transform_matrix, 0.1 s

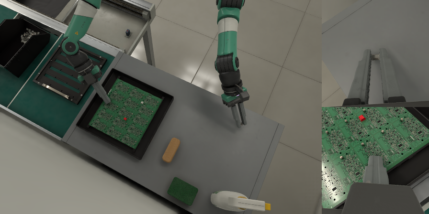R 485 -97 928, 37 61 -70, 74 -64 -17, 0. L 370 416 944, 45 55 -70, 77 -64 0, 13. Base. Camera 695 273 1842, -28 -17 -95, -41 91 -4
right matrix: 0.554 0.745 0.372 0.485 0.454 -0.645 0.614 -0.097 0.698 -0.171 -0.695 0.928; gripper: 0.000
left matrix: 0.445 0.771 0.455 0.370 0.544 -0.637 0.546 0.416 0.711 0.004 -0.703 0.944; gripper: 0.013
base: 0.000 0.000 0.000

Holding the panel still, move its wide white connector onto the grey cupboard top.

right matrix: 0.558 0.744 0.367 0.482 0.458 -0.645 0.612 -0.097 0.692 -0.174 -0.701 0.925
left matrix: 0.437 0.781 0.447 0.369 0.552 -0.625 0.552 0.424 0.710 0.005 -0.704 0.917; gripper: 0.008
